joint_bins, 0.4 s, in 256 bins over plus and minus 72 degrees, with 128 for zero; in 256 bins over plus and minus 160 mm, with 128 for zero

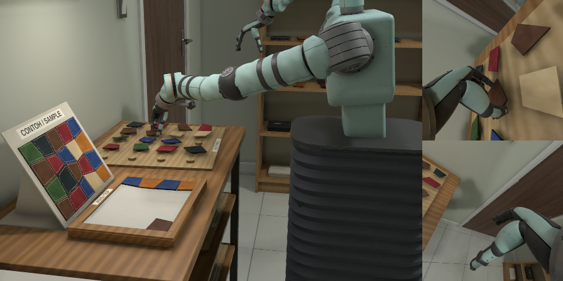R joints 32 142 -25 140 102 -51 91, 361 -377 274, 0 0 -100, 91 -42 0, 81, tips 13 -10 103, 18 89 104, 3 90 105. L joints 76 -1 -48 33 57 -52 1, 640 -96 24, 23 16 -96, -58 81 0, 30, tips 12 -11 104, 13 -71 105, 6 -36 62. Torso joints 251. Base. Camera 146 1393 486, 19 -93 -30, -98 -20 0

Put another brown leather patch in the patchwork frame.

128 128 128 128 128 128 128 255 128 128 128 128 128 128 128 128 128 128 129 128 130 128 126 129 45 129 124 128 129 132 128 128 128 124 128 128 128 128
